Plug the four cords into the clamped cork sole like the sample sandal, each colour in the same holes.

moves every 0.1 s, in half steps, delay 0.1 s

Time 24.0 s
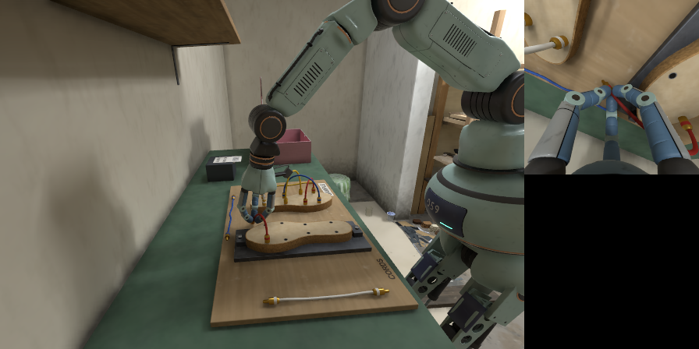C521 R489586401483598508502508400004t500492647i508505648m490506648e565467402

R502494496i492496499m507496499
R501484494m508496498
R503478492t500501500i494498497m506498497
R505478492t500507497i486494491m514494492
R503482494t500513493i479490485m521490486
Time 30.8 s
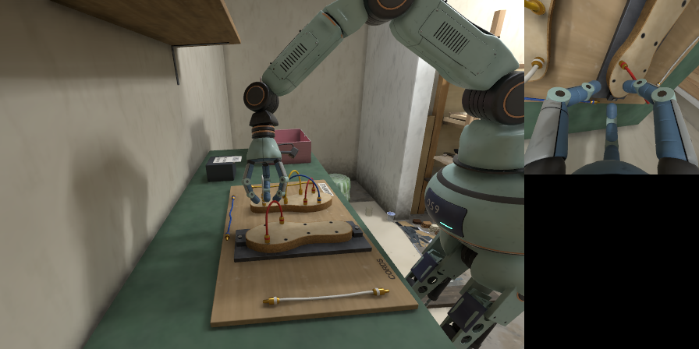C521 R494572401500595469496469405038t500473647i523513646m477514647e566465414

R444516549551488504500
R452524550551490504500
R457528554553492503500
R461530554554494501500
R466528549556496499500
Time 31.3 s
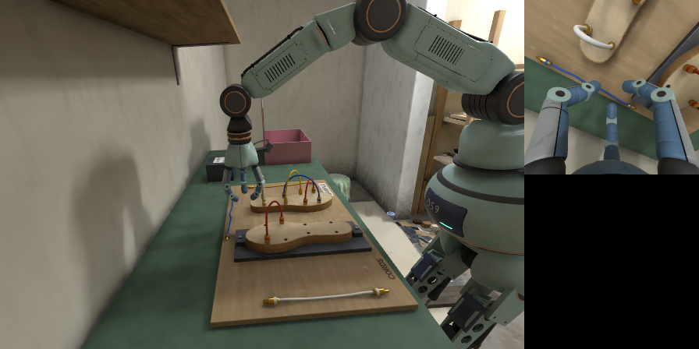C521 R481577417500599514506514401037t500474647i523513646m477514647e559478407

R466528549558500501500
R468526547556502503500
R472524543551504504500
R475520534543504504500
R482514526529504506500
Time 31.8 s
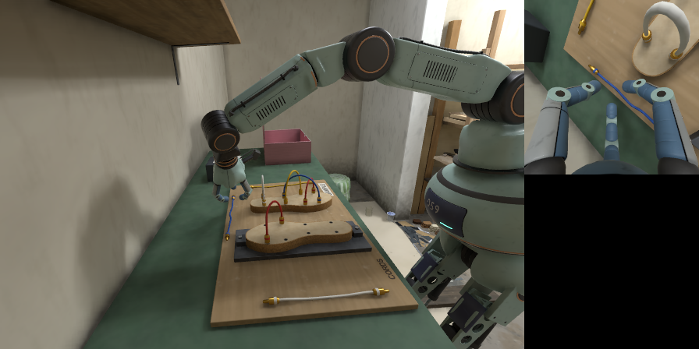C521 R472582431500581559504559419037t500474647i523513646m477514647e552500400

R489510515518502504500
hold
hold
R500500500
hold
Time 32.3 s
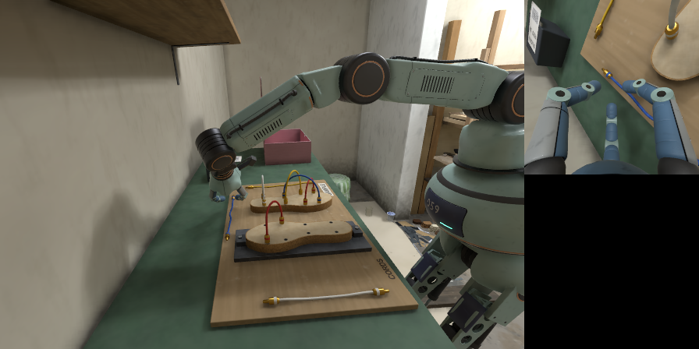C521 R470583434499573568502568427037t500474647i523513646m477514647e551504399

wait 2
R500518518500502500500t500506500i496498500m505497500
R499532534
R499534534500502500500t500506500i496498500m505497500
R500528528t500506500i496498500m505497500
R500520520t500506500i496498500m505497500
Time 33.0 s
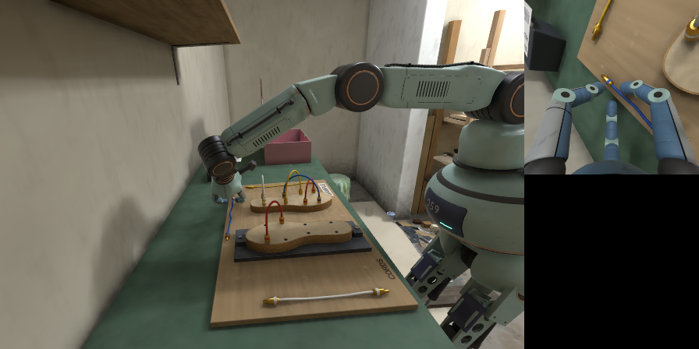C521 R470589440500573568501568427027t500480647i519511647m482511647e550509402

R499516514t500506500i496497500m505497500
R499512508t500506500i496499501m501500500
R501510506t500506499i497500501m500501499
R500510504t500506499i497501501
R500510504t500501500i496501501
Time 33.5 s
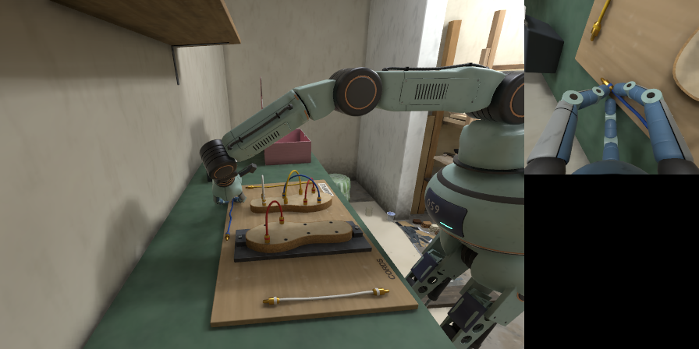C521 R470592442500573568500568427012t500489647i513504645m483507646e550511404

hold
R500510504500500500500i496501501
R500506504i496501501
R500498504t500501499i496501501
R500488502i495500501
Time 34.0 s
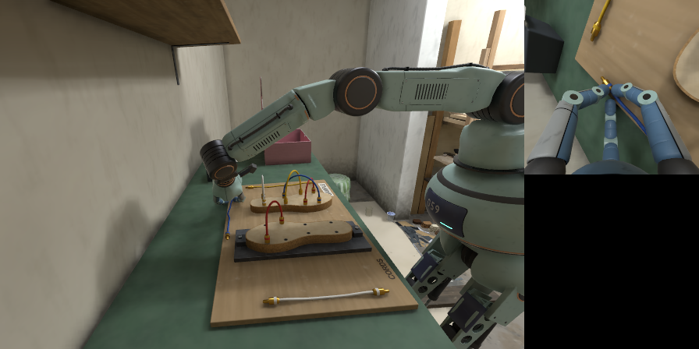C521 R470591443500573568500568427011t500488647i509503647m483508646e550511404

R500478502i495499500
R502476500i495498500
R502480500i495497499m500501500
R498486500t500501500i498499499m501500500
Rt500506497i493496495m506497497
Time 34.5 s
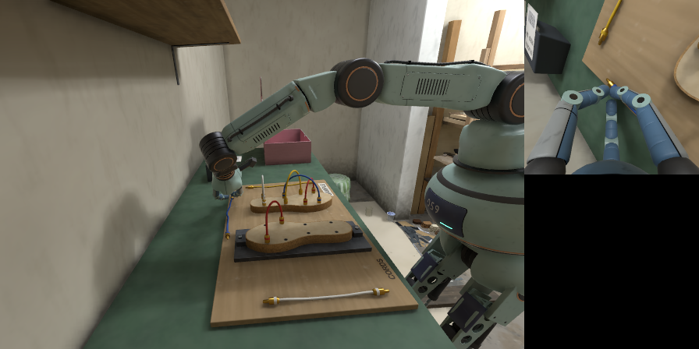C521 R470586443500573568500568427007t500488647i504502647m484509646e550506404

Rt500505500i500500499m503498500
Rt500505500m503498501
hold
Rt500505500m503498501
R500500498502500500500t500495499i509503500m501500500
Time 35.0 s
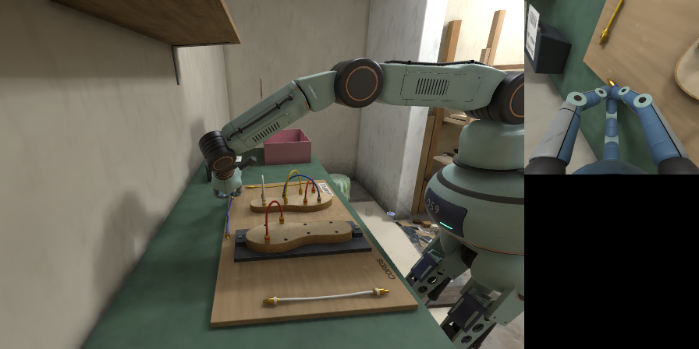C521 R470586443500573568500568427003t500492648i504504647m488507647e550507404

R501494490506500499500t500481499i519509500m489506500
R500490478508498499500
R497490464512498499500
R496492458514500501500
R501498466512502501500t500499500
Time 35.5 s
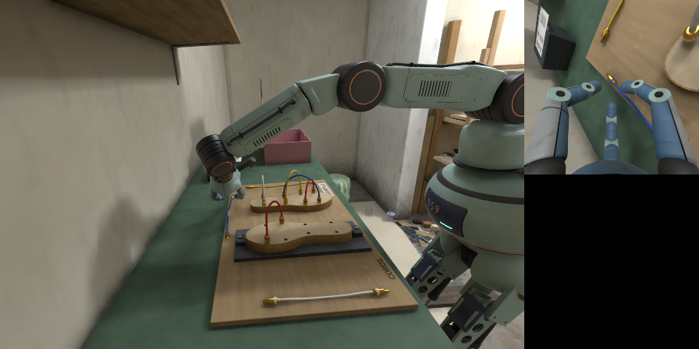C521 R469584436499567574501574433036t500474647i522513647m477513647e550510399

R504504480508502501500
hold
hold
hold
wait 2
R496512520493512511500t500505500i495497500m505497500
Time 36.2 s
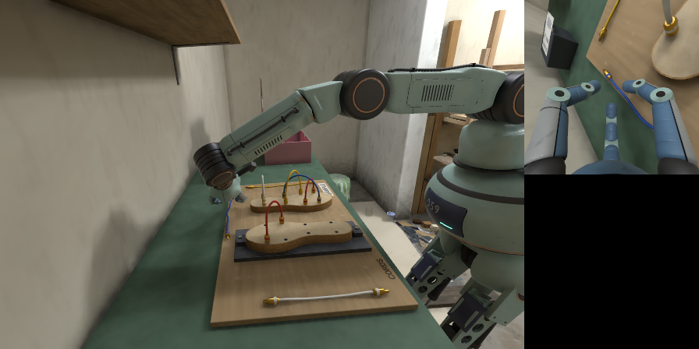C521 R470584434500564576500576436037t500473647i523513647m477513647e550512396

R494524541488522521500
R496528543489516517500t500505500i495497500m505497500
R497524532t500505500i495497500m505497500
R500518520t500505500i495497500m505497500
R499514514t500505500i495498500m505497500
